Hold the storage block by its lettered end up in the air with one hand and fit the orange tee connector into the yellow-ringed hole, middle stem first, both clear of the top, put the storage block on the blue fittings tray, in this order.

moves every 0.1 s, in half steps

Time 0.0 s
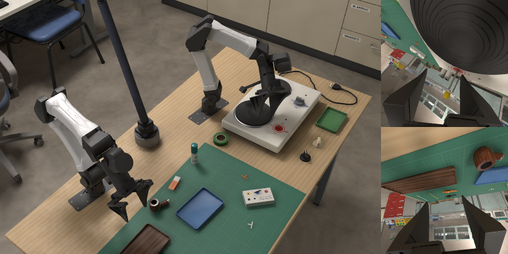C545 R453776434554568451569498572075 L568780546514566426580537548075

R500500500500500500460
R519488497500506498460 L515490497503490496500
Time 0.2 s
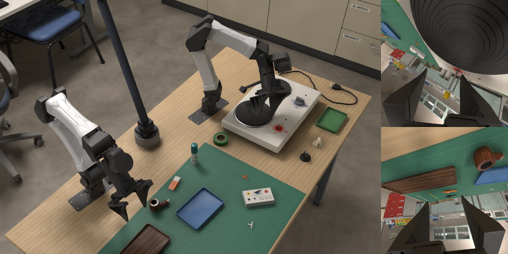C545 R453776434554568451569498572061 L568780546513566426580537548075

R548470492501514496460 L540476493508478491500
R582460496506516499464 L556466481511462494500
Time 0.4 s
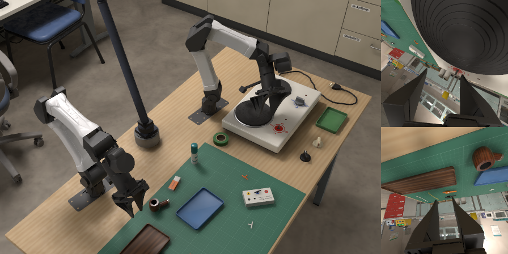C545 R455777434553569451569497572021 L569780545514567427578537550075

R614452508516514503500 L566460469516452499500
R637446516521512506500 L573454454519442505500
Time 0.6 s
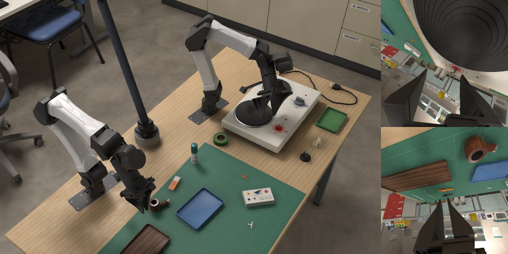C545 R463773435553570453569495572014 L571778543519570431575536556075

R648450526525512508500 L574458448522432516500
R654462535527510511500 L570472447529424530500
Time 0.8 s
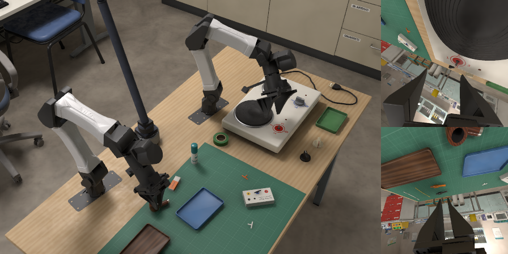C545 R475769436553573457569492572014 L575774539525572436568534565075

R657472544526510513500 L561492452535416543500
R657486552522510512500 L561502454540410548500
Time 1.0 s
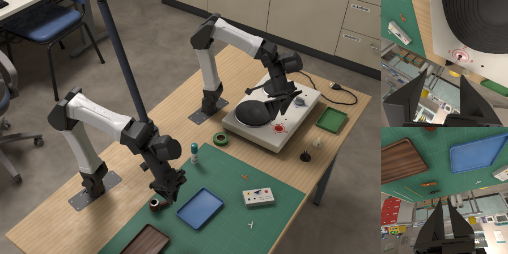C545 R486767439552576461569490571014 L580773535528578444555535576075

R657498564518510511500 L561504454543408546500
R653514578516510511500 L564508450542404540500
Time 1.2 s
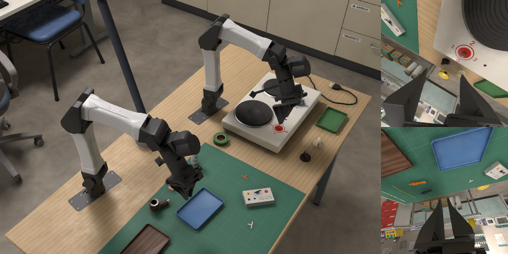C545 R498766443551578464570488571014 L585773531528584454538533586075

R643526588512510510500 L566512447541404532500
R633538599510508510500 L567520441539402521500
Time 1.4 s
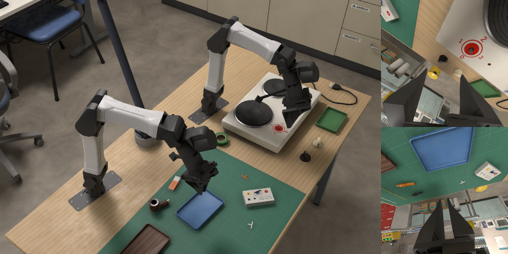C545 R509767450549580466570487571014 L590773526530589466521529594075

R623552607508508510500 L566528435536402513500
R614564614508508512500 L563534428536404502500
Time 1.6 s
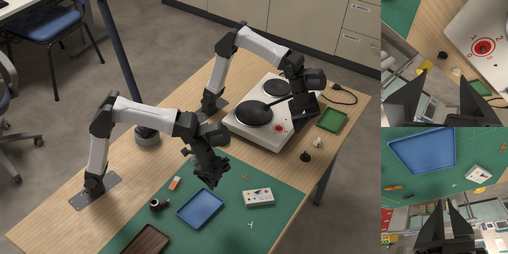C545 R518770457548582468569486571014 L594774521532592478503523597075

R609574619508508514500 L560540425534404492500
R608582623506508513500 L556542425533408484500
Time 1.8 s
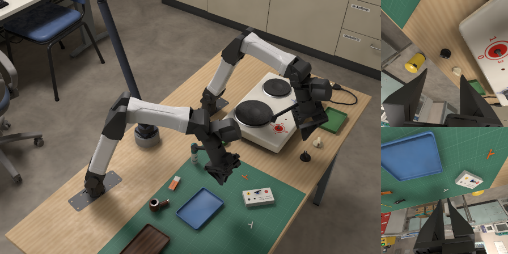C545 R526774466547583470570486570014 L599776514536593489486517598075

R606586622504506513500 L551540428532412477500
R609592617505504509500 L544538435529420477500
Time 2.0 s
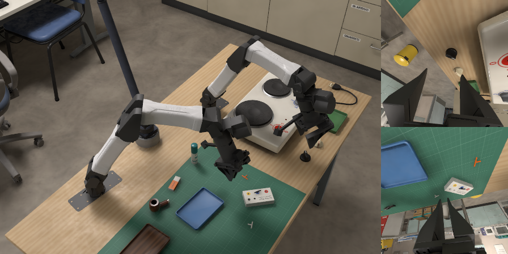C545 R532778472546584471570486570014 L601778509539592498474513596075

R613598609504502503500 L536534443524428478500
R597592584503500496500 L528530454519442483500
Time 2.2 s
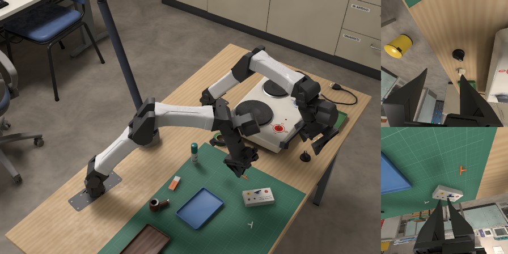C545 R542785482546585473569485571014 L605781502544589510458511590075

R566580554501500494500 L521526459512460488500
R532558526499500496500 L513522472507474493500
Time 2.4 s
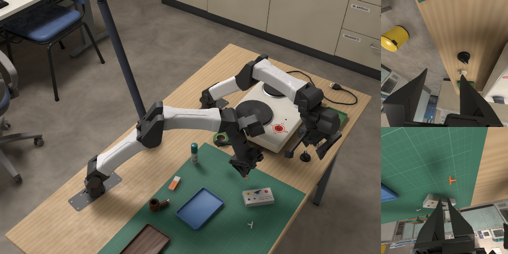C545 R546791487546585474568485571014 L607782498546587515451511586075

R511534506496500497500 L504516487
R504522499496502497500
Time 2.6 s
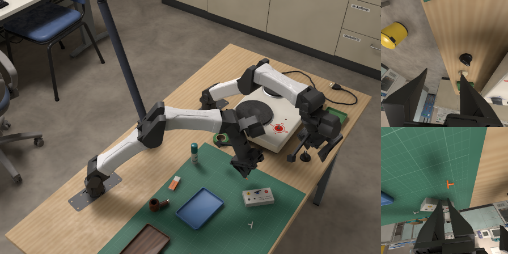C545 R547792488547585475568484572014 L608783497546587516448512585075

hold
R497512495
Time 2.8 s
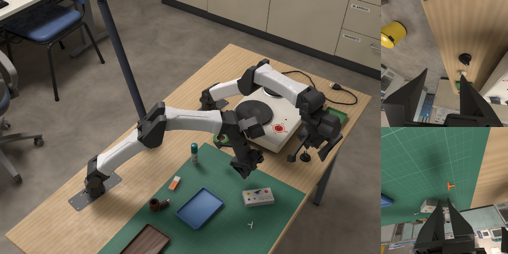C545 R547794488547585474568484572014 L608782497546587517447511584075

hold
hold
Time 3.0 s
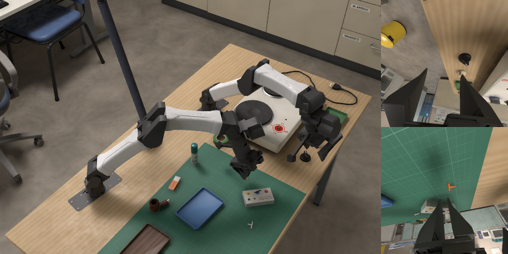C545 R547794488546585474568485572014 L607782497546587518447511584075

R513496508506504489500
R533484530519510475500
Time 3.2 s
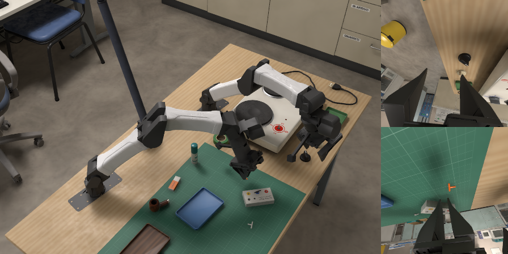C545 R547795488547585474568484572014 L607782497546587518446511584075

R540482540526512470500
R535482543526510470500
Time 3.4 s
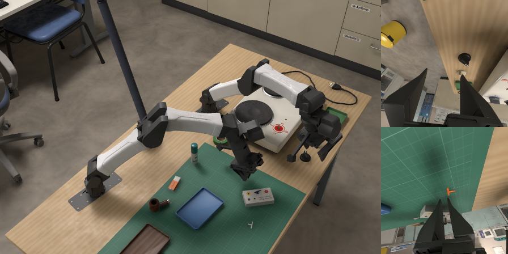C545 R548797488547584475569482570014 L607782497546587518446511584075

R528478535521506473500
R518478524514502480500
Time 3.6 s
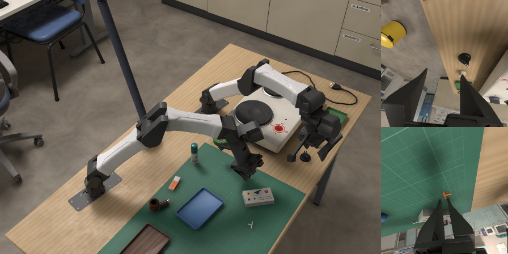C545 R549798491551583478570475567014 L607782497546587518446511584075

R507500516508500489500
R502530513502500498500
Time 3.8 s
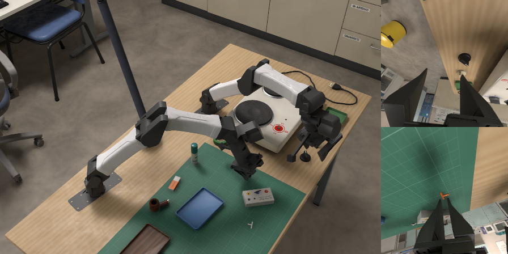C545 R550798491552583479570473566014 L607782497546587518446511584075

R492548509501500506500
R484560509500500512500
R481564507500500514500
hold
R481562507
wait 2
R489526504501498508500
R500472502502498498500
R497458506504494499500
R484470511504492503500
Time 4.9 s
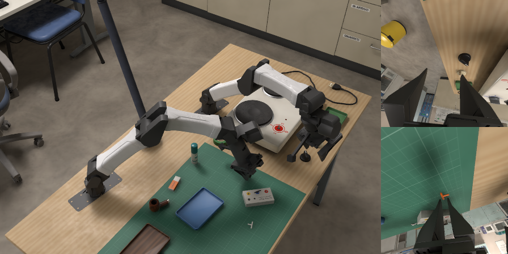C545 R549799491552583479570473566014 L607782497546587518446511584075

R483476513504492501500
R492478511505494497500
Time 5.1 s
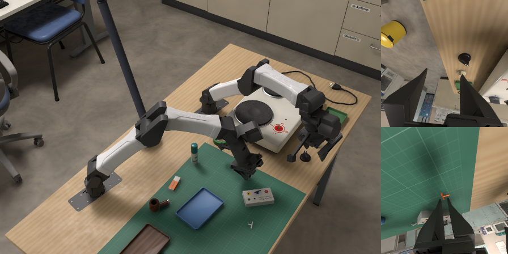C545 R549798491552583479570473567014 L607782497546587518446511584075

R494498509504496499500
R492528509502498502500
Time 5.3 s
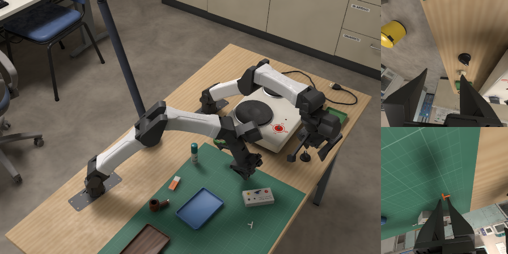C545 R548798491552583480569473567014 L607782497546587518446511584075

R490548508501500506500
R482562509500500510500
R478568508500500512500
hold
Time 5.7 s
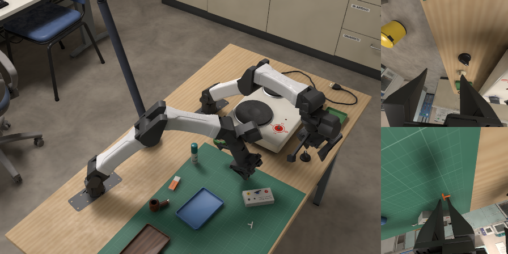C545 R548799492552583480569473567014 L607782497546587518446511584075

hold
R481554505500500512486
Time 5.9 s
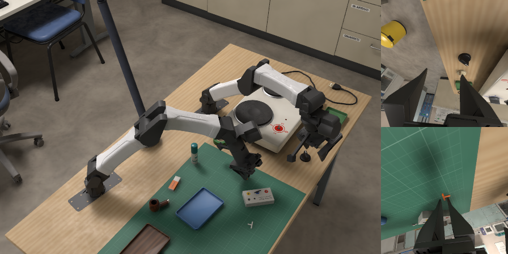C545 R548799492552583480569473567014 L607782497546587518446511584075

R481544503
R483540503
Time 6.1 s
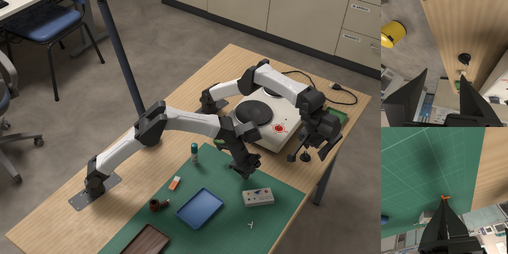C545 R548799491551583479569475567002 L607782497546587518446511584075

hold
hold
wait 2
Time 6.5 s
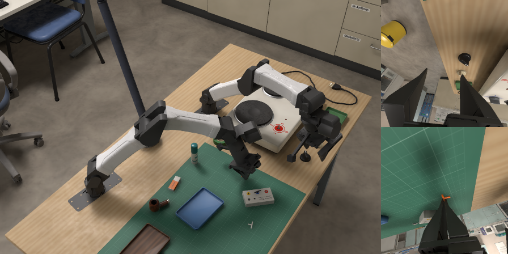C545 R548799491551583479569475567002 L607782497546587518446511584075

R491474494493496505500
R497414481482492499500
R508382469465482490500
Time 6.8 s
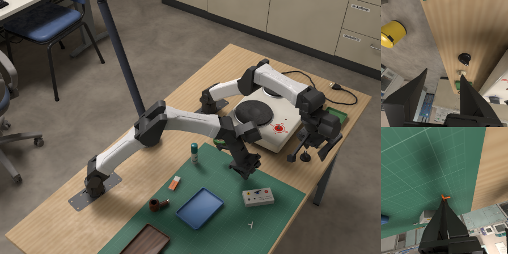C545 R547799491550584478570476568002 L607782497546587518446511584075

R525362462447472476500
R524366456432462472500 L501510496
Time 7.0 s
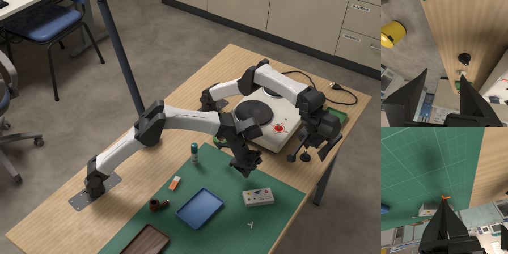C545 R548793489552582475567480572002 L607782497546587518447511584075

R514380456422456472500 L501508492502500498500
R508398457417452475500 L489496482499504494500
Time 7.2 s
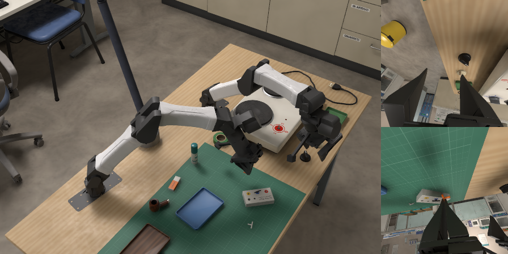C545 R549787487557577470562484577002 L607782497546587518447511584075

R499418457414450479500 L471488470497508493500
R495430457412452482500 L445486454497516493500
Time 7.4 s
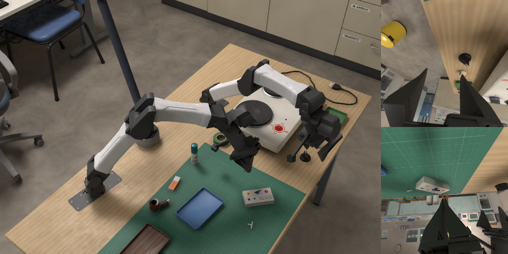C545 R548781485565567464551497586002 L607782496546587518447511584075

R489430459409454484500 L421486439497520493500
R484420465407458484500 L407476429495524493500
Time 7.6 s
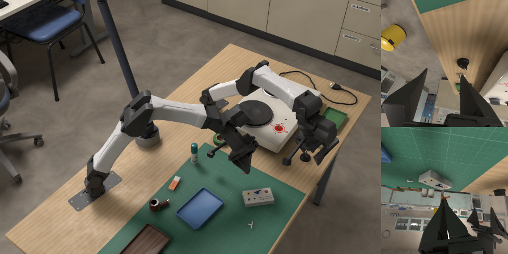C545 R546781482569561460541512590002 L603785494545587518450508586075

R478410474405462483500 L401472426493526493500
R466402486405468483500 L396494431501526496500
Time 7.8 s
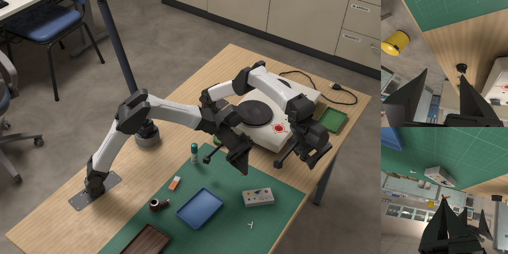C545 R544780480572555458535525591002 L597785490546587515455509589075

R454400496405474485500 L395518441508526501500
R442404504405480487500 L397518439508526501500
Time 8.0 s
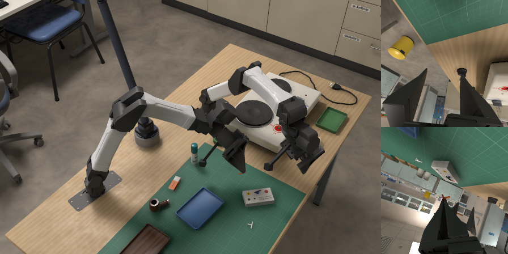C545 R541776480578543454526545586002 L588784484547587511462509592075

R435408509406486490500 L400510434504526501500
R435412513411490488500 L396510431504528503500
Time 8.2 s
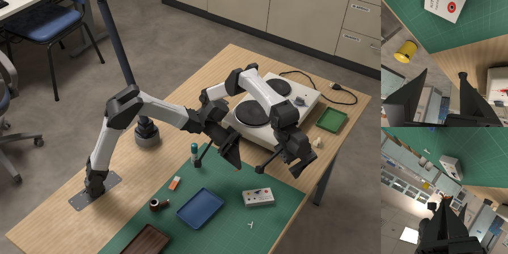C545 R537773482581534451521560577002 L582784479548587508468509595075

R437418513419490490500 L395516429503530505500
R447432513435490490500 L401528426503530505500
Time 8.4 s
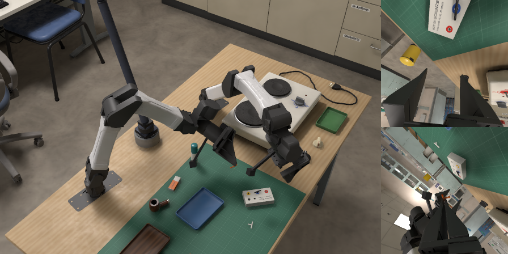C545 R532770483583524449518574565002 L575784475548588505475509596075

R457446511451492491500 L411544431505528505500
R472454507467494492500 L431566451509520508500
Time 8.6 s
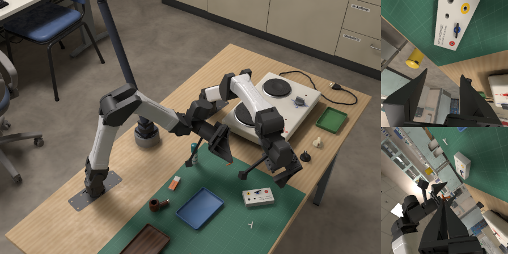C545 R529769485584518449516582555002 L569785469548587501481509598075

L456582474511514508500
L475576494513508508500
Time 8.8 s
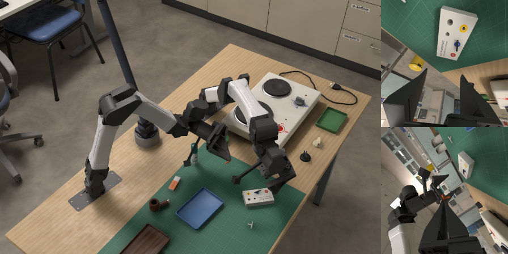C545 R528768485585514450515585550002 L565789466547588501485507599075

L487558502
hold
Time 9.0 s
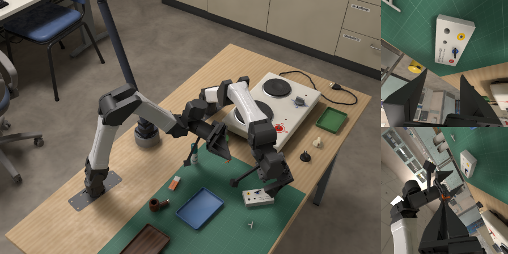C545 R528767485586513450516586549002 L564792467547588502485505599075

hold
hold
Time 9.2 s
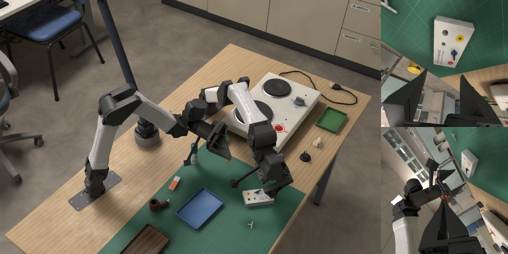C545 R528766485586512450516586548002 L564793467546589503485505599075

hold
L507514483492496499500
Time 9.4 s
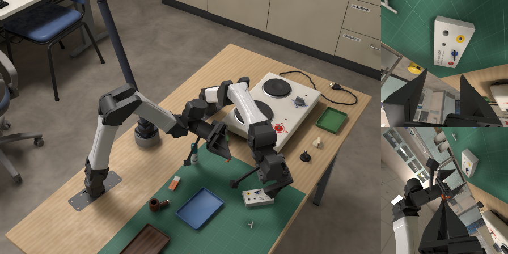C545 R528766485586512450516586548002 L564793467546589502485505599075

L517506471481492495500
L519522471481490495500
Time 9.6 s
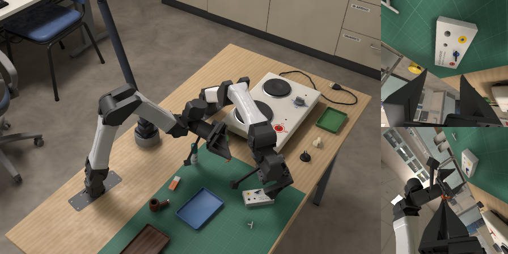C545 R528766485586512450516586548002 L564793466547588502485506599075

L518540477
L512560490494492497500
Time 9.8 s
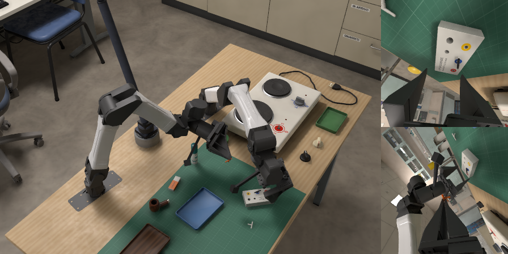C545 R528766485586512450516586548002 L565799465547588501484507598075

L508568501502494500500
L505554505504496501500
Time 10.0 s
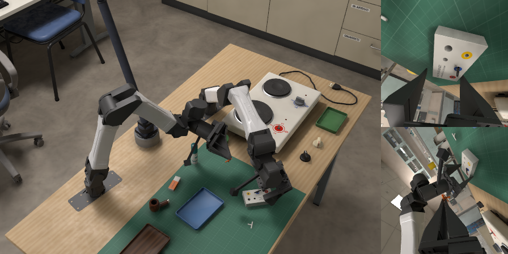C545 R528766485586512450516586548002 L564801465547588502483507598075

L505544507506496501500
L504542513
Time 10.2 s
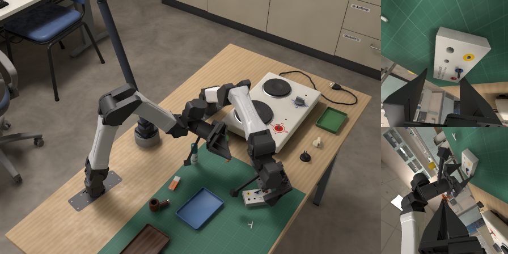C545 R528766485586512450516586548002 L565802465547588501483507598075

hold
hold
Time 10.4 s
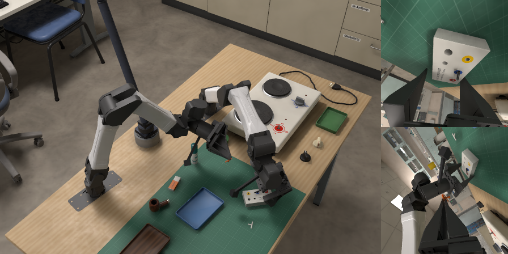C545 R528766485586512450516586548002 L564803465547588502483507598075

L505530509506496501460
L505530509506496501460
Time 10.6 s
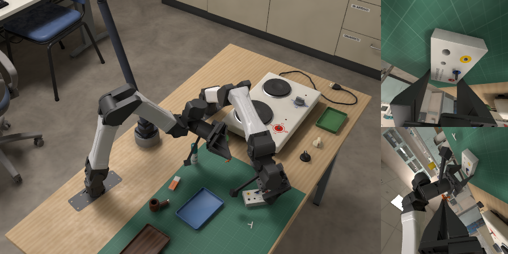C545 R528766485586512450516586548002 L564803466546589503483505598056

L505528505504496501460
L508528501502496500490
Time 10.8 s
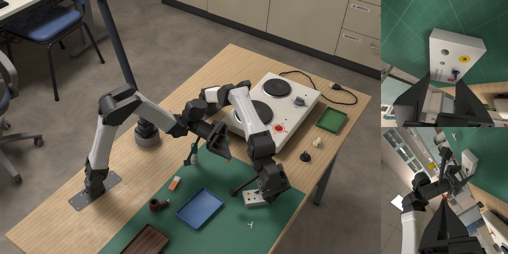C545 R528766485586512450516586548002 L564803466546589503483505598056

L508528501502496500490
L508528501502496500490
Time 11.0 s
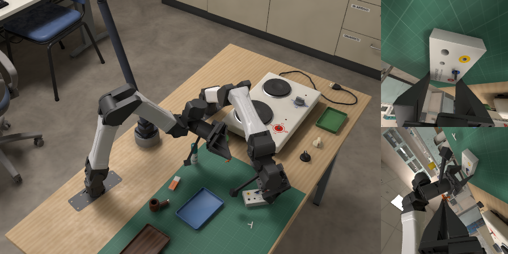C545 R528766485586512450516586548002 L564803466546589503483505598056

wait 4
R517488509494494497500 L500498510508500501500
R544492518488486498500 L495466517511506504500
R564502528481480503500 L496420522507514507500
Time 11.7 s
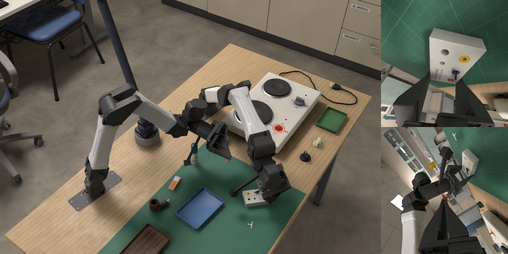C545 R528766485586511450516587547002 L564803466546589504483505598056

R581514539476474508500 L501380527500524510500
R586528542470472519500 L511376541500532512500
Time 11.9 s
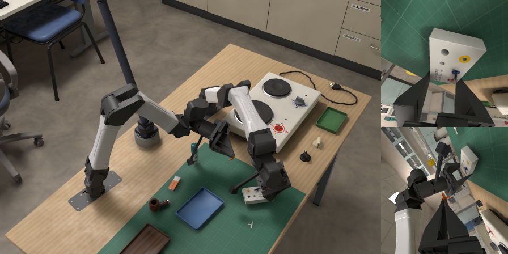C545 R533766487588510453514588545002 L564799467546589504486503599056

R583534537465472526500 L522386561502538514500
R578522532465474528500 L532388581505540515500
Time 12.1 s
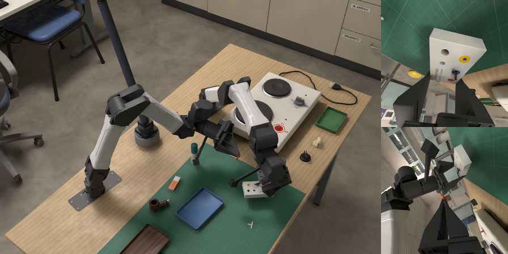C545 R536768489589511456509591541002 L564796469543590503490501600056

R576506528467476527500 L536400598509542516500
R574490527471478523500 L532426595514534515500
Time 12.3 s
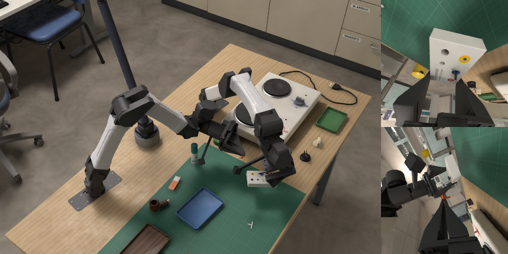C545 R541769491591512460504593536002 L567788473542591500497502600056

R573480525476480518500 L525446579512526510500
R574480519481482513500 L512464557
